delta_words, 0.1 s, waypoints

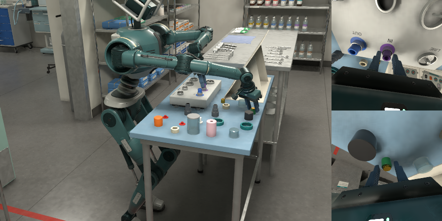R 428 697 1672, 30 92 24, -62 0 79, 40. L 198 639 1903, 24 97 -10, 37 0 93, 32. Base. Camera 728, -1 38 92, 100 3 0

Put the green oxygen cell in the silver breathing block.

R up 1 close 17 L tipaway 0 B500500500
